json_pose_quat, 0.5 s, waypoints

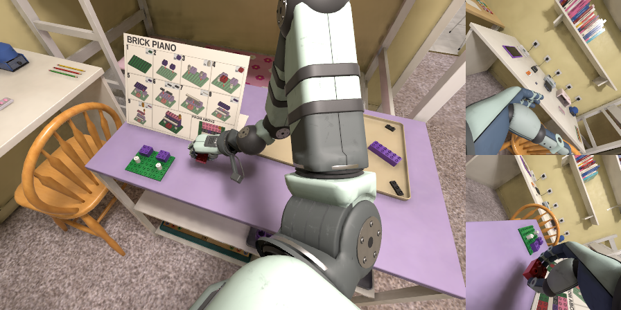R 431 -279 65, 37 -6 -93, 81 52 29, 26, tips 13 20 105, 20 58 105, 6 58 105, -8 36 47. L 501 260 257, 78 -62 8, -61 -73 31, 81, tips 13 10 103, 18 -89 104, 3 -89 105, -11 -90 102. Base. Head -47 53. Camera 103 -55 589, 40 -44 -80, -74 -68 0
{"right": {"position": [0.431, -0.279, 0.065], "rotation": [0.180, 0.488, 0.852, 0.065], "gripper": 0.026, "thumb": [0.013, 0.020, 0.105], "index": [0.020, 0.058, 0.105], "middle": [0.006, 0.058, 0.105], "ring": [-0.008, 0.036, 0.047]}, "left": {"position": [0.501, 0.260, 0.257], "rotation": [0.349, 0.666, -0.118, 0.649], "gripper": 0.081, "thumb": [0.013, 0.010, 0.103], "index": [0.018, -0.089, 0.104], "middle": [0.003, -0.089, 0.105], "ring": [-0.011, -0.090, 0.102]}, "base": [0.000, 0.000, 0.000], "head": [-0.827, 0.928]}

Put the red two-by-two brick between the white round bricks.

{"right": {"position": [0.531, -0.171, 0.072], "rotation": [0.046, 0.541, 0.839, 0.035], "gripper": 0.011, "thumb": [0.015, 0.043, 0.098], "index": [0.019, 0.047, 0.102], "middle": [0.005, 0.047, 0.101]}, "left": {"position": [0.501, 0.261, 0.257], "rotation": [0.350, 0.665, -0.118, 0.649]}, "head": [-0.825, 0.928]}
